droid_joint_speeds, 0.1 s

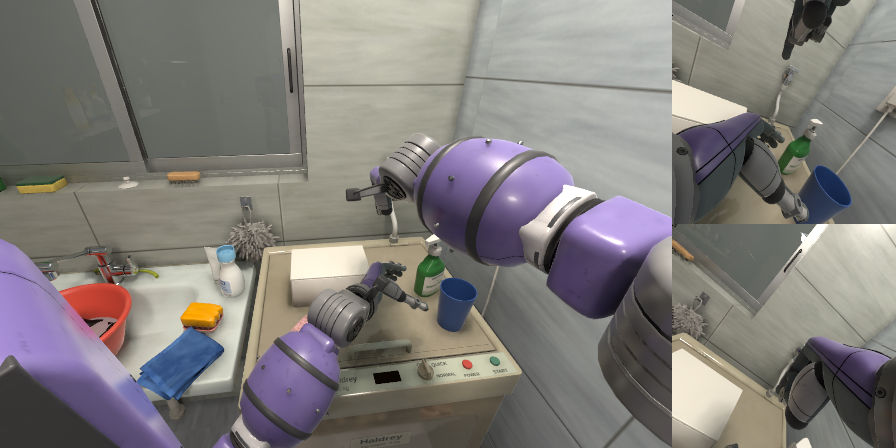R joints 110 -22 -95 42 -118 40 -143, 587 308 1169, 35 16 -92, 68 64 36, 0, tips 21 45 81, 18 48 125, 6 44 74, -10 40 66. L joints 20 11 2 112 8 -47 74, 568 216 1026, 71 -55 -44, -64 -77 -6, 92, tips 15 7 124, 21 -100 125, 4 -100 125, -12 -101 122. Torso joints 510. Camera 108 56 1432, 69 54 -49, 61 -79 0

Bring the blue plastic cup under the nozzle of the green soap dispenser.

[-0.44, 0.03, -0.17, -0.40, -0.74, -0.89, 0.57, 1.00, 0.000, 0.000, 0.000, 0.000, 0.000, 0.000, 0.000, 0.000, 0.000, 0.000, 0.000, 0.000, -0.02, -0.30, -0.23, -0.19, -0.69, 0.25, 0.71, 0.04, 0.000, 0.000, 0.000, 0.000, 0.000, 0.000, 0.000, 0.000, 0.000, 0.000, 0.000, 0.000, 0.003]
